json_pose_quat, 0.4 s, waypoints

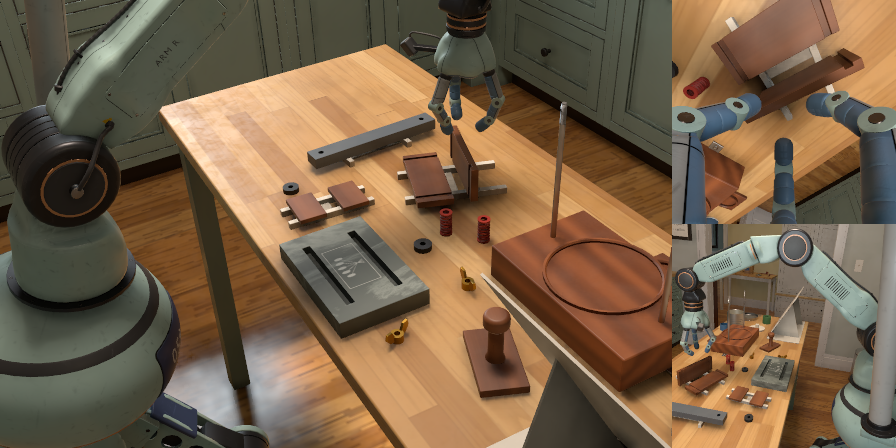R 518 265 129, -4 -1 -100, 84 55 -4, 44, tips 0 -30 146, 26 15 146, -26 15 146. Base. Camera 284 -915 779, 1 82 -57, 99 -7 -8
{"arm": {"position": [0.518, 0.265, 0.129], "rotation": [0.013, -0.475, -0.880, 0.015], "gripper": 0.044, "thumb": [0.000, -0.030, 0.146], "index": [0.026, 0.015, 0.146], "middle": [-0.026, 0.015, 0.146]}, "base": [0.000, 0.000, 0.000]}

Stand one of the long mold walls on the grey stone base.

{"arm": {"position": [0.533, 0.278, 0.107], "rotation": [0.003, -0.688, -0.726, 0.003]}}
